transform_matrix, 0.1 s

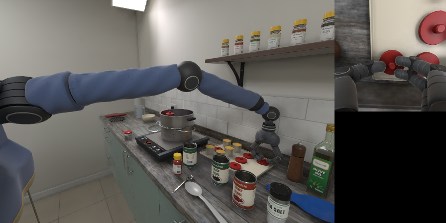R -102 -1244 16, 1 0 -100, 98 17 1, 18, tips 0 -21 159, 15 19 160, -15 20 160. Base. Camera -575 -478 468, 90 -38 -22, -40 -92 -3
matrix: -0.173 0.985 0.007 -0.102 0.985 0.173 0.000 -1.244 -0.001 0.006 -1.000 0.016; gripper: 0.018; thumb: 0.000 -0.021 0.159; index: 0.015 0.019 0.160; middle: -0.015 0.020 0.160
base: 0.000 0.000 0.000

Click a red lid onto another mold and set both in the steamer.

matrix: -0.170 0.985 0.006 -0.102 0.985 0.170 0.000 -1.244 -0.001 0.006 -1.000 0.015; index: 0.015 0.020 0.160
